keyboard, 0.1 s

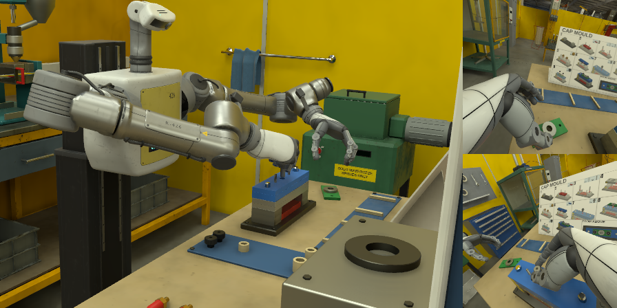R 135 342 1310, 18 62 77, 97 2 -25, 3, tips 16 36 134, 17 62 135, 7 49 68, -11 46 60. L 294 386 1553, -14 71 -69, -98 0 19, 68, tips 12 -9 134, 25 -93 136, 6 -93 135, -11 -93 132. Base. Camera 484, 1 24 97, 100 -3 0

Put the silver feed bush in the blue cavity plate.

R> f3 x3 L> x1
